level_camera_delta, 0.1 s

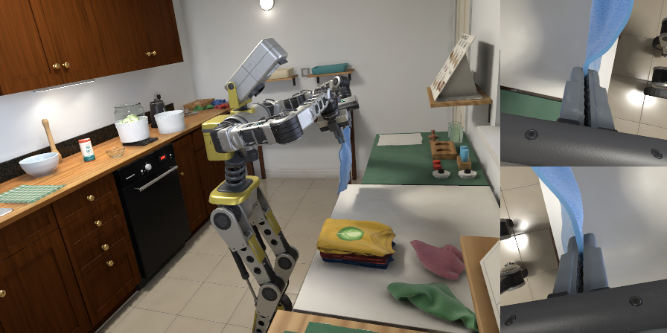R 306 409 1440, 32 91 28, 91 -21 -37, 3. L 379 401 1627, -3 83 -56, -91 20 36, 3. Base. Camera 1501, -4 31 95, 99 14 0

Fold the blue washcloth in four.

R500500500500500500497 L500500500500500500498 B554500500
